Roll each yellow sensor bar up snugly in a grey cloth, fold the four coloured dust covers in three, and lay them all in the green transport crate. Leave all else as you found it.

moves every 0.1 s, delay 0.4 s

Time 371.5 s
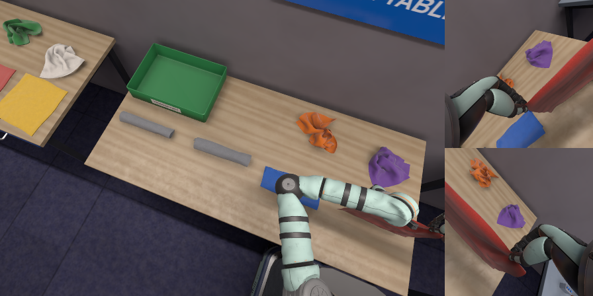C570 R678719255492598480537521590000t514533605i517544606m505539606e729699201 L627719278492598480463478410000t512465605i516456606m504463603e553694284

Re507468492
Re506462491
Re504462491
Re501460491
Re498461492
Re496463493
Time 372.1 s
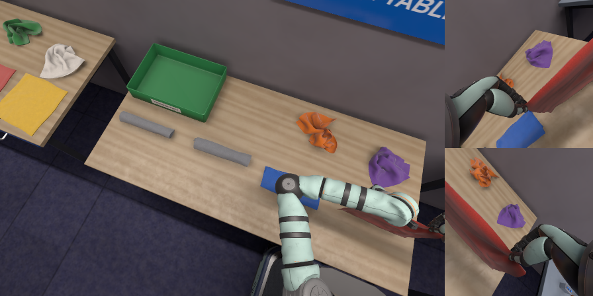C570 R678719255492598480537521590000t514533605i517544606m505539606e731691199 L627719278492598480463478410000t512465605i516456606m504463603e553694284

Re494465493
Re493468494 L499499498
R499501497 L498502496
R498501496 L497501495
R497505492499500500500 L496505492
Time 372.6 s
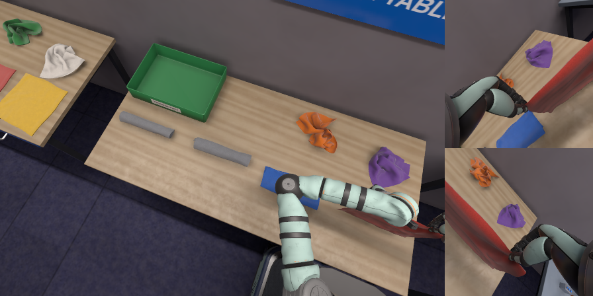C570 R678719255492598480537521590000t514533605i517544606m505539606e731669195 L627719278492598480463478410000t512465605i516456606m504463603e553694284

R496507490 L496507490499500500500
R495508490499500501500 L495508489
R495508490498500501500 L495508489498500501500
R495508490 L495508490
R496508490499500500500 L495508490
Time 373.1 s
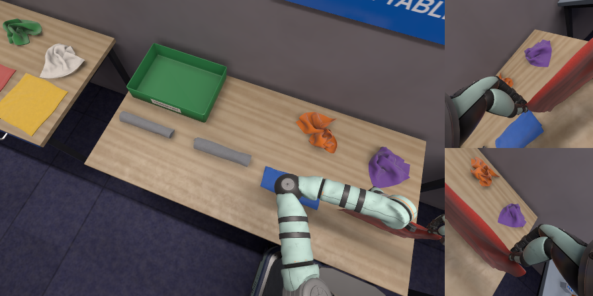C570 R677721253492598480537522590000t514533605i517544606m505539606e729662193 L626721275492598480463478410000t512465605i516456606m504463603e552695284

R496508490498500501500 L495508490498500500500
R495508490 L496508490e500510498
R495509490499500500500 L496508490498500501500e500510499
R496509490498500500500 L495508490
R496508490498500501500 L495509490498500501500
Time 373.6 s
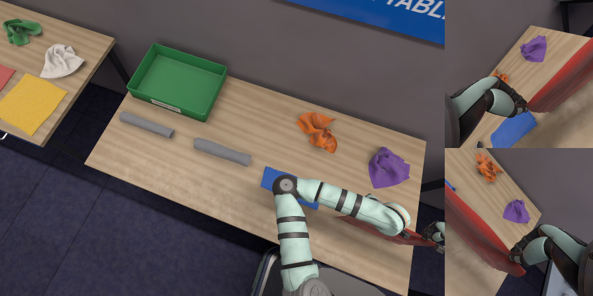C570 R675727248491597477537525590000t514533605i517544606m505539606e730663193 L624727270491597478463476410000t512465605i516456606m504463603e551697284

R495508490498500501500 L495509490
R495509490 L495508490499500501500
R496509490499500501500 L495508490498500501500
R496508490498500501500 L496508490
R496508490 L496509490498500500500
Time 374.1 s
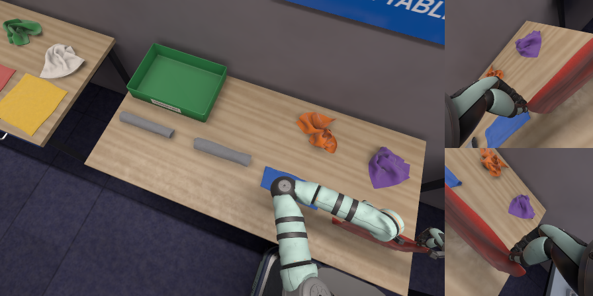C570 R673732243489596474537528589000t514533605i517544606m505539606e730666194 L622732265489596474463472411000t512465605i516456606m504463603e550701283

R496509490499500500500 L495509491
R495509491498500501500 L495509491499501501500e499511497
R495509490 L496509490498500501500e500511497
R496509490499500500500 L496508490e499510497
R496509491499500500500 L495508490499500501500
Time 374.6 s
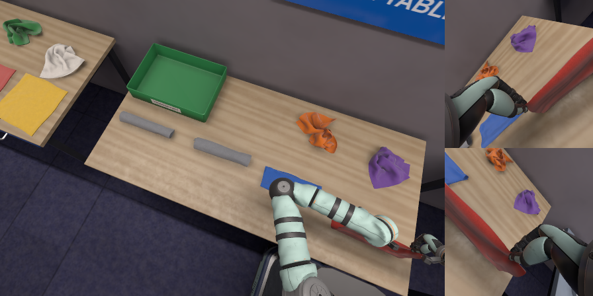C570 R671738237488595472536531588000t514533605i517544606m505539606e730668195 L619738260489595471464469412000t512465605i516456606m504463603e549704283

R496508491498500501500 L495509490499500501500
R495508491e498498504 L496508491498500500500
R493508491499500501500e481465514 L497507492
R492509491499499501500e455424525 L496508492499500501500
R495508492499500500500e429413530 L494509491499500501500
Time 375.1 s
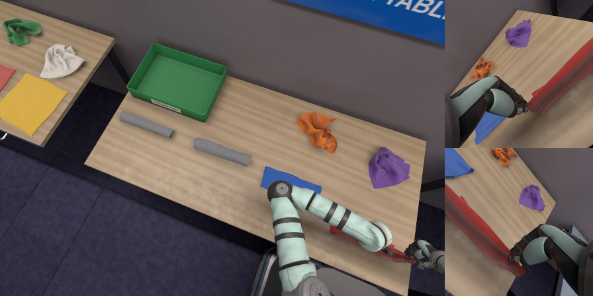C570 R668743233487594469536534587000t514533605i517544606m505539606e730672196 L617743254487594469464466413000t512465605i516456606m504463603e549708281

R499504493e428433524 L495507493499500500500
R501503494498501499500e440459517 L496505494
R502502495e461479510 L499502495499500500500
Re483492504
hold
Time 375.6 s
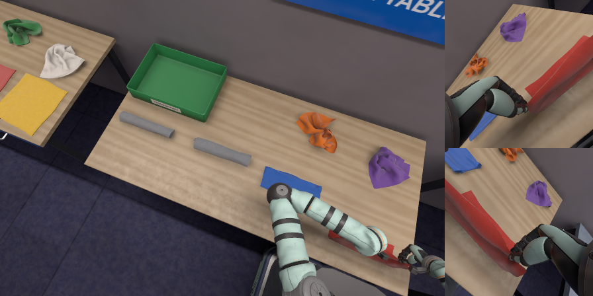C570 R665749229486593467535536587000t514533605i517544606m505539606e712646206 L616748250486593467465464414000t512465605i516456606m504463603e549712281

hold
hold
hold
hold
hold
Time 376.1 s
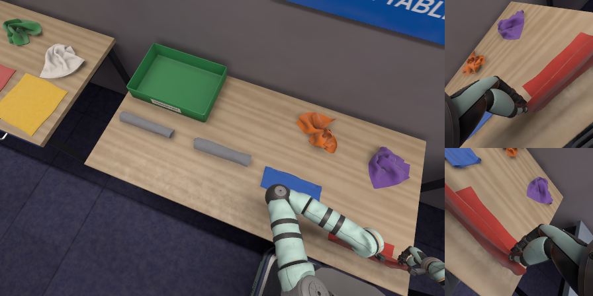C570 R666750227486593466536537586000t514533605i517544606m505539606e695635211 L615750249486593466465463414000t512465605i516456606m504463603e548714280

R500501500 L500501501
R500503501e509508503 L501503503
R501506503500500501500e513512503 L502505504
R502508505e513513504 L503507506
R503508505e510514505 L503508506500501501500
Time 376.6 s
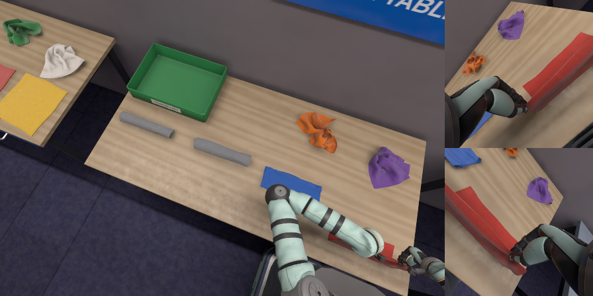C570 R666750227486593466536537586000t514533605i517544606m505539606e695635211 L615750249486593466465463414000t512465605i516456606m504463603e548714280

R503508505e509513505 L503508507
R503508506500500500500e509513504 L503508506500500500500
R503508507e508513504 L503508506
R503508507499500500500e508513504 L503508507
R503508507e508514504 L503508507500500500500
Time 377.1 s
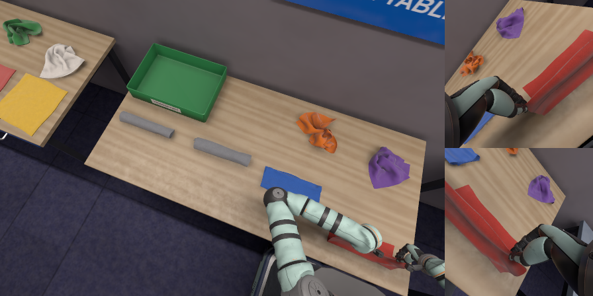C570 R667754229485593465535538586000t514533605i517544606m505539606e700640213 L616754252485593465464462415000t512465605i516456606m504463603e547718278

R503507507e508512503 L503508506499500500500
R503507507500500501500e508512502 L503507507
R503508507e508512502 L503507507
R504508507499500500500e506513503 L503507507500500500500
R504507507499500500500e506512502 L503508507499500500500
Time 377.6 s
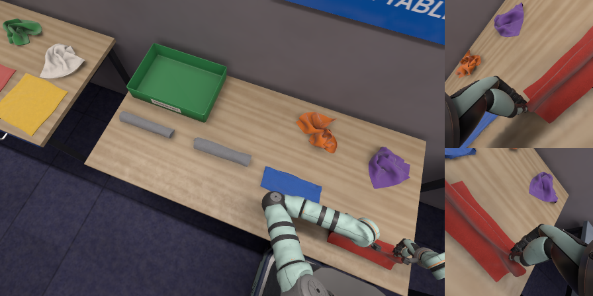C570 R669759234485592464535539585000t514533605i517544606m505539606e704647215 L618759256485592465464462415000t512465605i516456606m504463603e547724275

R503507507e506512502 L503508507499500500500
R503507507499500501500e505512502 L503507507499500501500
R504507508e505513502 L504507507
R503508507e504513503 L503508507499500500500
R503507507500500500500e505514502 L503507507
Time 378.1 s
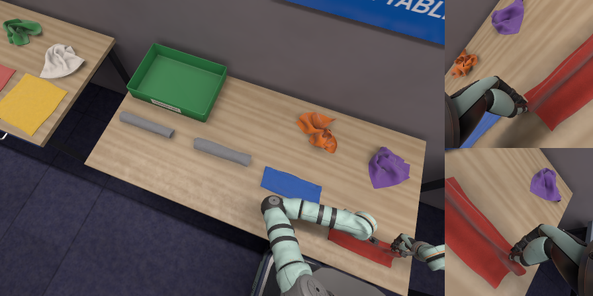C570 R671765238485591462535541584000t514533605i517544606m505539606e709655216 L620765261484591463465459416000t512465605i516456606m504463603e546730272

R503508507499500500500e507513501 L503508506
R503508506e505513502 L503508507500500500500
R502508506e504513502 L502507507e503508495
R502508506500500501500e504513501 L502507506e502507493
R502506505e503512501 L502506504500500500500
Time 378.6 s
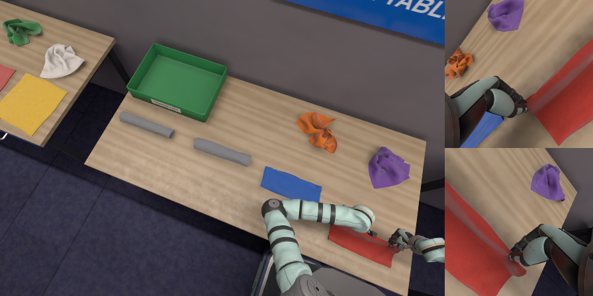C570 R673769243484591461535542584000t514533605i517544606m505539606e711660217 L622769265483590461465457417000t512465605i516456606m504463603e547733270

R501504503500500500500e504511500 L501504503
Re504508499 L500501502
R500500500 L500500500
R500499499
hold
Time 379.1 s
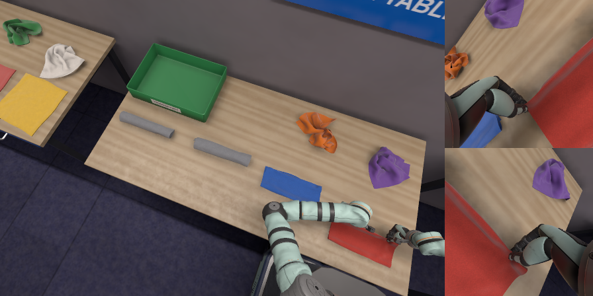C570 R674774246483590460534544583000t514533605i517544606m505539606e713667218 L624774269483590460465457417000t512465605i516456606m504463603e549736267

hold
hold
Rt500515494i500489496m499496497 Lt502486494i500513495m500500499
Rt499504497i500499498m499506499 Lt501497498i501502499m499491502
Rt498491499i500512500m499513500 Lt501510500i502490500m499485502
Rt498487500i499514500m500516500 Lt501515500i502486499m500483502
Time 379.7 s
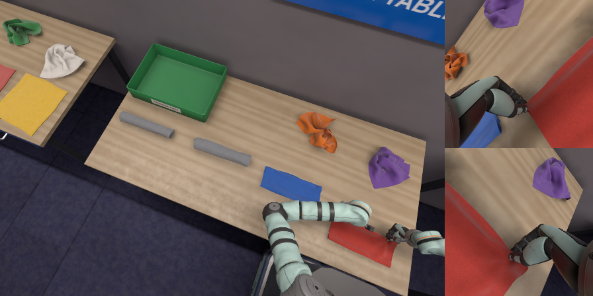C570 R674775247483590460534544583000t514533605i517544606m505539606e714669217 L624775269483590460465457417000t512465605i516456606m504463603e549737267

Rt498485501i500514500 Lt501516501i501485499
Rt499491501i500507500m500510500 Lt500509500i500491499m500491500
Rt500497500m500505500 Lt500503500i500497500
hold
hold
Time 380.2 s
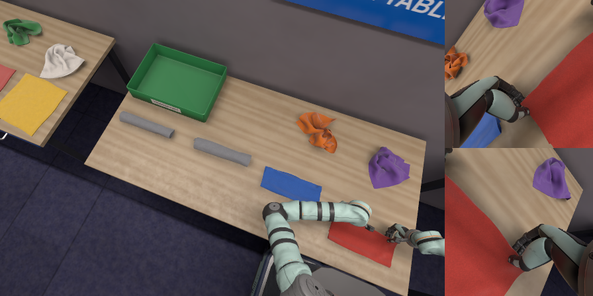C570 R674775247483590460534544583019t513523604i517556606m503553605e714669217 L624775269483590460465457417019t513477605i518445605m504447605e549737267

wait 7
R501497502 L501497502500499500500
R502496504501500499500e503502498 L502495504
R502493506502500499500e505503496 L502492506501499499500
R503490507503500499500e505500495 L503489507503500498500
R503487506505500498500e505496494 L502487506505500498500
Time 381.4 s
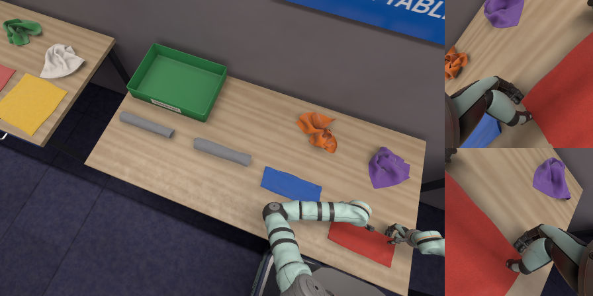C570 R674775247483590460534544583026t513520604i518559606m503558605e714669217 L624775269483590460465457417026t513480605i518441605m503442605e549737267

R502485504506500497500 L501486504506500498500
R500485501506500497500 L500485501506500497500
R499485499506500497500 L500484499507500497500
R499485499507500497500 L499484498507500497500
R499485498508500497500 L499485498507500497500
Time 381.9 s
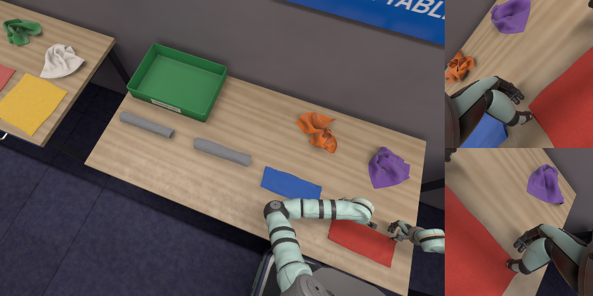C570 R676770251486593465535538586026t513520604i518559606m503558605e717667214 L625770273486592465465462414026t513480605i518441605m503442605e549734269

R499484497508500497500 L499485497508500497500
R498484497508500497500 L499484497508500497500
R498487497507500498500 L499486497507500498500
R499491497505500498500 L499490497505500498500
R499495498 L499495498
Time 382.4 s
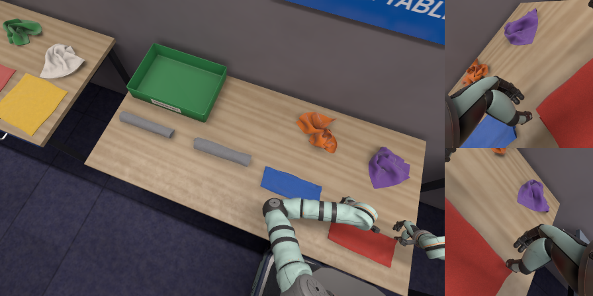C570 R676763251491597476537525589026t513520604i518559606m503558605e718664211 L626763274491597476463474411026t513480605i518441605m503442605e548732271

hold
hold
hold
B502504500
B507516501
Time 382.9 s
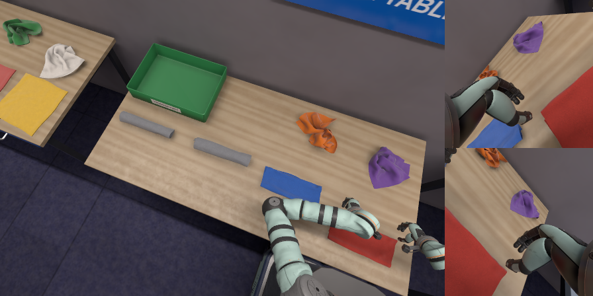C570 R676758251495599487538514592026t513520604i518559606m503558605e719661209 L625758273495599487462486408026t513480605i518441605m503442605e547730272

B512529503
B515537503
B516537503
B512528502
B505513501
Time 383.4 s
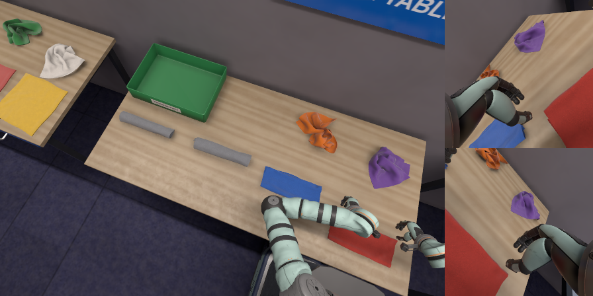C570 R672758255494599487537514592026t513520604i518559606m503558605e714662215 L621757277494599487463486408026t513480605i518441605m503442605e542730277

hold
hold
hold
hold
hold
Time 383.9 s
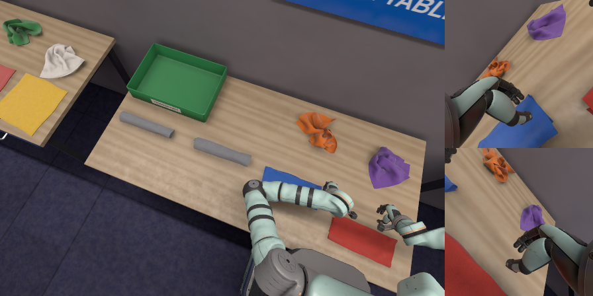C570 R660758267495599486537515592026t513520604i518559606m503558605e705661224 L609758289496599486463485408026t513480605i518441605m503442605e533730286

hold
hold
hold
hold
R506498504t500499500m500501500 L504499500t500501500i500499500m500499500
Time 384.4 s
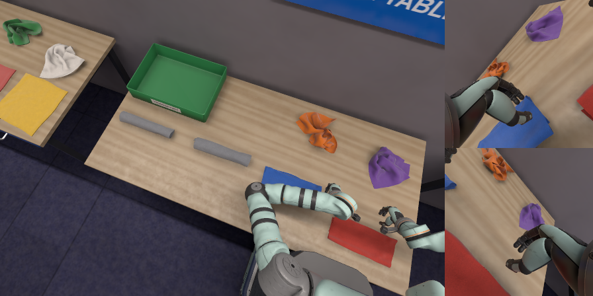C570 R661758266495599486537514592026t513520604i518559606m503558605e705662224 L610758288495599486463485408026t513480605i518441605m503442605e532730285

R513496511501500499500 L508499502
R522495517502500499500 L514498503501500499500
R528495521502500499500t500499500 L519498503502500499500
R530495522503500499500 L522498503502499500500
R529496523503501499500 L523498504502499499500
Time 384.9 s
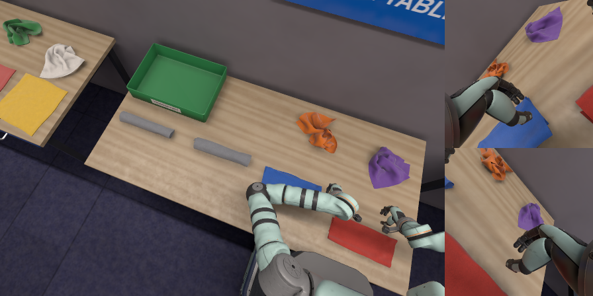C570 R664757268495599487537514592026t513520604i518559606m503559605e706661223 L612758288495599486463485408027t513481605i518441605m503441605e535730285

R528497524503501499500e501500499 L524498505502499499500
R526496524503500499500e500502501 L524499505502499499500
R525496524503500499500e501504501 L524498506502499499500
R526498524503501499500e500507504 L525498506502499499500
R525498524503500499500e499506505 L527498506503499499500
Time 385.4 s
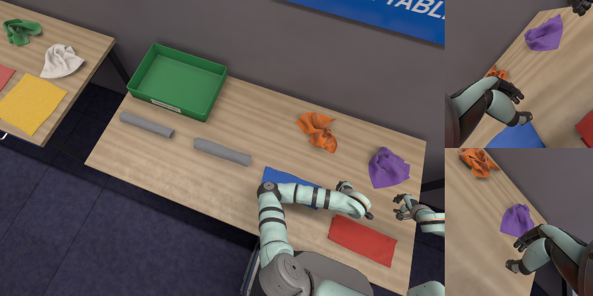C570 R681756281496600491538509592027t513519604i518559606m503559605e709661219 L625758291496599489465488407028t513481605i518440605m503441605e546730286

R523498524503500499500e496506509 L528498506503499499500
R522499524503500498500e496508511 L528499506502499498500
R521500525503500498500e499514509 L529500507502498498500e512496497
R520501525503500498500e500520508 L530501507503498499500e528492493
R520505524503500499500 L532504508503497499500
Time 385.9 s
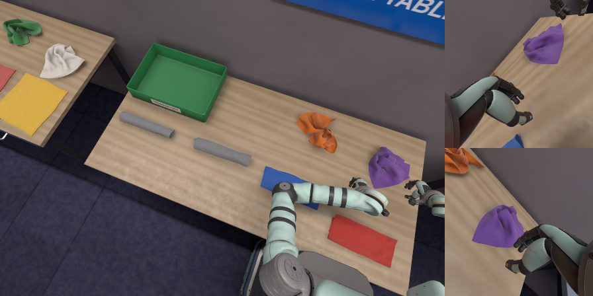C570 R694755293497600495538505592027t513519604i518559606m503559605e709663219 L638758294496600492466492406028t513481605i518440605m503441605e557728285

R520507524503500499500 L534505508502496499500
R519509525503500498500 L534507509502496498500
R518510526503501498500 L535508510503496498500
R516510525503501499500 L535508509503496498500e540477480
R512508520503500499500 L529506507503497498500e535475481
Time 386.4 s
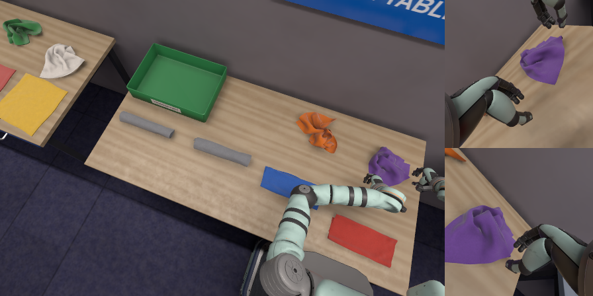C570 R706758307499600500538501593027t513519604i518559606m503559605e708670224 L656760299498600496471495405028t513481605i518440605m503441605e573724281

R508506513 L520503505502498498500e528480482
R502503506502500499500 L509500503e516489489
L501498501501499499500e506496496
hold
R498498499
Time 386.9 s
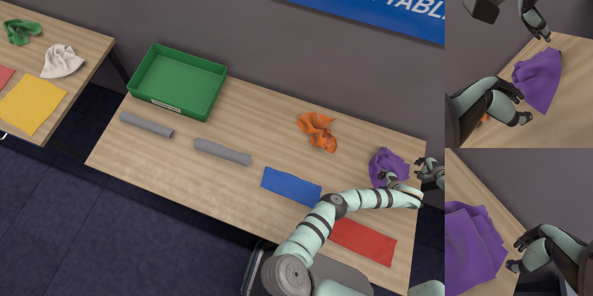C570 R717764321501600504538496592027t513519604i518559606m503559605e702684233 L675765304499600499478499403028t513481605i518440605m503441605e596712269

hold
hold
hold
R497497498 L497498498
R496497498 L496498498
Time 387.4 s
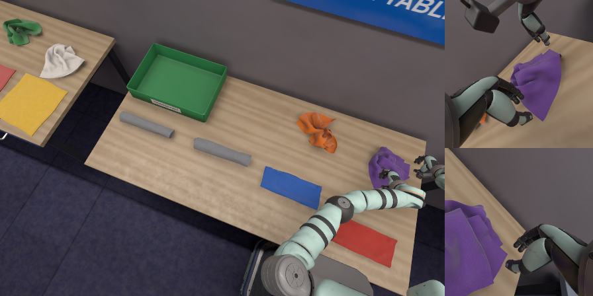C570 R717764322502600505538495592027t513519604i518559606m503559605e702685233 L676765304500600500479500402028t513481605i518440605m503441605e597711269

hold
hold
hold
R498501500499500500500 L499500500500505500500
R498504501498500500500 L500503501500509500500e497495505
R499507502498500500500 L500506502500512499500
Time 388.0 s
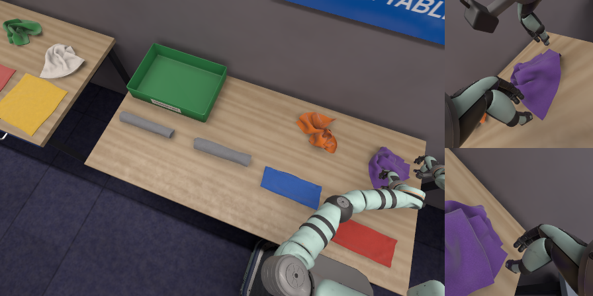C570 R716764322502600505538495592027t513519604i518559606m503559605e702684233 L675765304500600500479500402028t513481605i518440605m503441605e596711269

R499509503498500501500 L501508502500515499500e495495507
R498510503498500501500 L501510502499514500500e498494504
R499510501498500500500 L500509502499511500500e500497501
R499511500 L499509500500508500500e501500499
R499510499 L499509500500504500500e503501496
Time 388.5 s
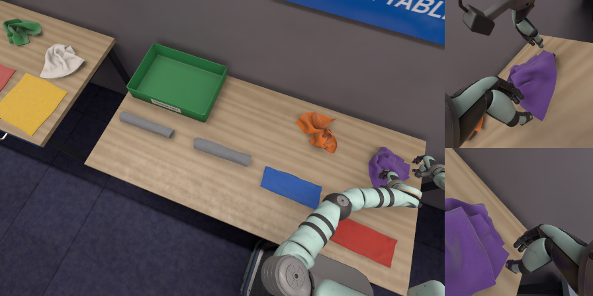C570 R716766322501600503538497592027t513519604i518559606m503559605e701688234 L676767305500600500467500406028t513481605i518440605m503441605e594711272

R498511498 L499510500500502500500e505503493
R498510499 L499510500e505504492
R498508499 L498507499500501499500e504504494
R498505499 L498505498
R498501498
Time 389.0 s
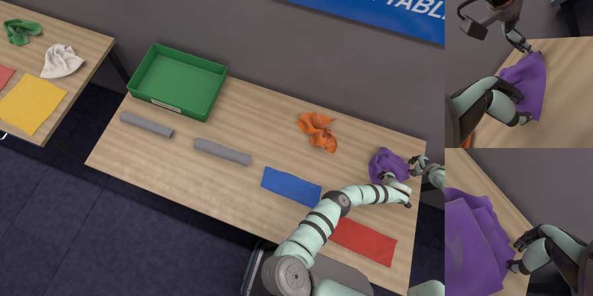C570 R717774324500600500538500592027t513519604i518559606m503559605e697697237 L677774306500600500450500413028t513481605i518440605m503441605e594709272

Ri500501500
hold
Ri500501499
hold
Rm500501500
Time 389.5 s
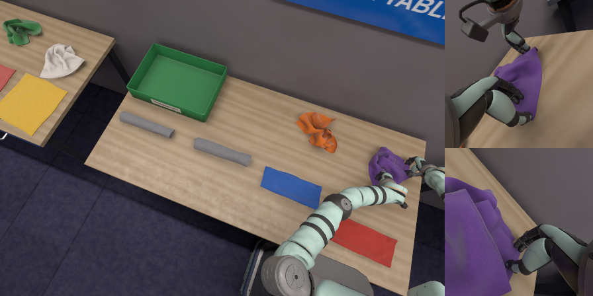C570 R716777324500600500538500592027t513519604i517559606m503559605e695701237 L677778306500600500449500414027t513480604i518440605m503441605e595710271

Rt500502500i500499500m500498500 L498501500t500498500i500502500m500502500
R498500498t500504500i500497500m500496500 L499501501t500495500i500505500m500504500
R497500497 L499501501m500504500
R497500496t500504500i500497500m500496500 L500502502i500505500m500504500
R498500496t500504500i500497500m500496500 L500502502t500495500i500505500m500504500
R498500496t500503500m500496500 L500501502i500504500m500504500
R498500497t500503500i500497500m500496500 L500501502t500495500i500505500m500504500
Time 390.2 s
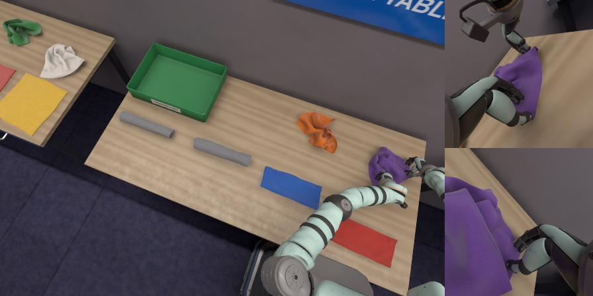C570 R716778324500600500538500592024t512521604i517558605m503557605e696700237 L678778306500600500449500414024t513479604i518443605m503443605e596710270

R498500497t500503500m500496500 L500501502t500495500i500505500m500504500
R497500496t500503500i500497500m500496500 L500501502t500495500i500505500m500504500
Rt500503500m500496500 L499502501t500494500i500505500m500504500
Rt500503501i500497501m500496501 L498502500t500494500i500505500m500504500
Ri500497501m500496501 Lt501493500i500505500m500504501
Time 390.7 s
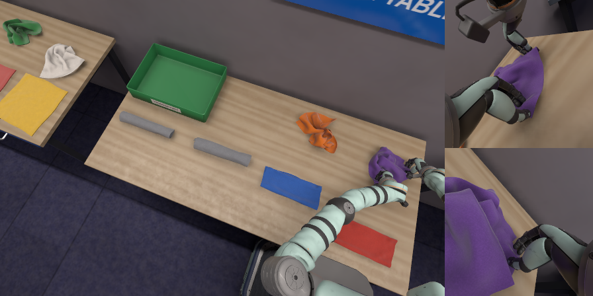C570 R716778323500600500538500592016t512525604i517555605m503552605e697699237 L678778307500600500449500414014t512475605i518449605m503449605e598711268

R499501499t500504500i500496500m500495500 L498501500t501493499i500506499m500505500
Rt500506500i500494500m500494500 Lt501497499i500506498m500505500
Rt500506500i500494500m500494500 Lm500506499
Rt500506500i500495500m500495500 L498502499t500495499i499502499
Rt500502499i500494499m500499499 Lt501489497i499506498m501502498
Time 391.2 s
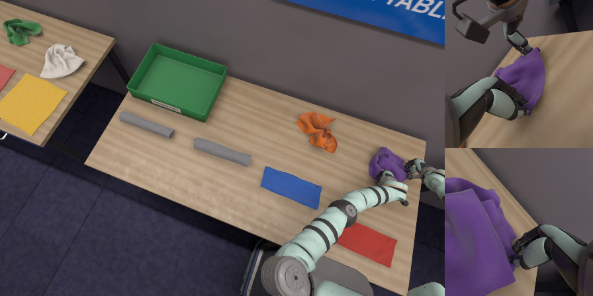C570 R715777322500600500538500592007t512529605i517551606m503546606e697698236 L679778308500600500449500414003t512470605i518456606m503454605e599711266

R498502498i500493499 Lt501483494i498510496m501503497
Lt502479492i498514494m501504497
Rt501505499i500498499m501498499
Rt501512497i499496498m501496499
R499500499t502518494i499493496m501494497 L498500499
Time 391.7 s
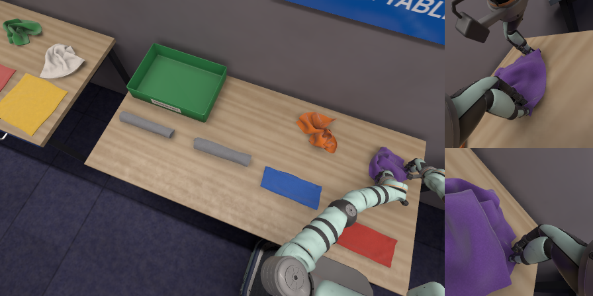C570 R716777322500600500538500592000t512531606i518544606m503542606e697698236 L679777308500600500449500414000t513470605i518457606m503458605e599711266

R499498499t503522492i499490496m500493497 L499498499
R499494499500500501500i499489495m500493496 L499495499500499500500
R499490498 L498490498
R499487497m501493497 L497486498
R498486497500501500500 L496486498
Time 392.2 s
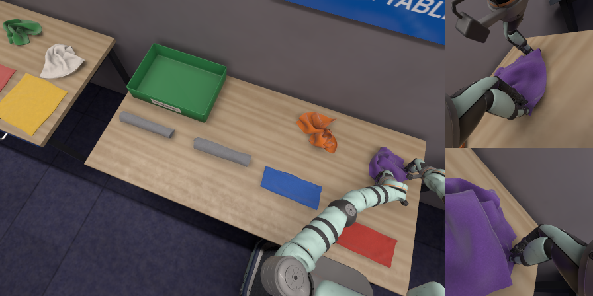C570 R716777322500600500538500592000t512531605i517541605m504542606e697698236 L679777308500600500449500414000t513470605i519458606m504457605e599711266

R497485497500502500500 L495487499
R498487496500503500500 L495487499
R498489496500503500500 L496489500
R498491497500502500500 L496491500
R498493497
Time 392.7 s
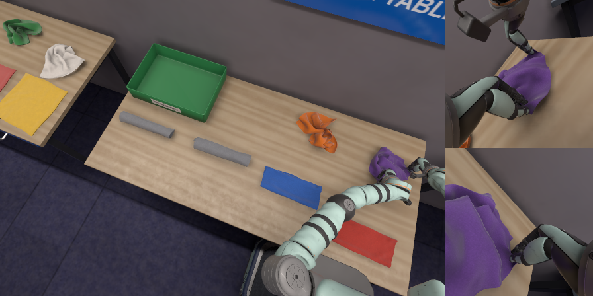C570 R716773322499600500539500592000t511532605i515542605m503541606e699694235 L679773308500600500450500414000t513470605i519458606m504457605e597708270

R498496498500501499500 L497496499
R498498498
hold
hold
hold
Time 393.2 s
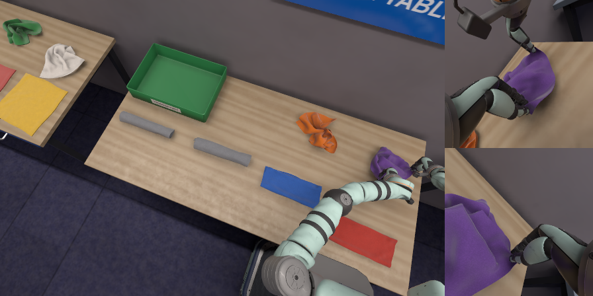C570 R716768321499600500543500590000t511532605i515542605m503541606e700688235 L678769309500600500450500414000t513470605i519458606m504457605e594706274

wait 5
R497494497500501500500 L496495499
R496490495500502500500 L494490500500501500500
R495485493500503500500 L491485501500502500500
R493482492500504500500 L488483500500502500500
R493481491500504500500e500480498 L487482500500502500500
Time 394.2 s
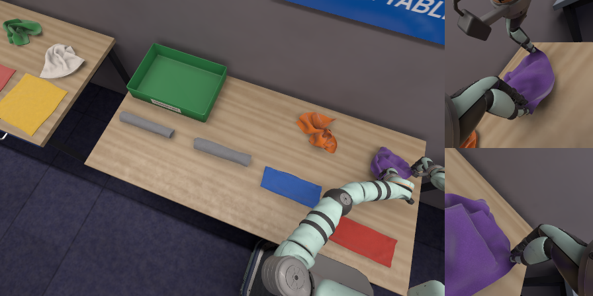C570 R716768321500600500544500590000t511532605i515542605m503541606e701687234 L677768309500600500450500414000t513470605i519458606m504457605e593706275

R493481491499504500500 L488482501
R493481491499504500500 L489481501499502501500
R493481491500504500500 L489481500e490488509
R493481491500504500500 L489481500500502500500e489488509
R493481491499504500500 L489482500500502500500e489490508
